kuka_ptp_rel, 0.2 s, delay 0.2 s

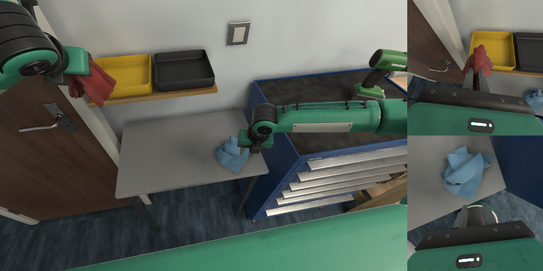R joints 77 56 -102 119 66 -71 84, 487 -251 922, 11 1 -99, -27 -96 -4, 35. L joints 81 46 -59 128 48 -106 59, 582 221 1267, 74 13 -66, 1 -98 -19, 10. Torso joints 735. Base. Camera 129 -14 1520, 61 -11 -78, -18 -98 0

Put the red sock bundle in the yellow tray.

R: PTP_REL {A1 -1.32, A2 -1.07, A3 0.56, A4 -1.56, A5 0.15, A6 -0.02, A7 7.07}
L: PTP_REL {A1 1.61, A2 -4.30, A3 -2.55, A4 -11.31, A5 -1.00, A6 0.34, A7 -6.56}
L: GRIP(5.8)
SET_torso({t1 1.9})
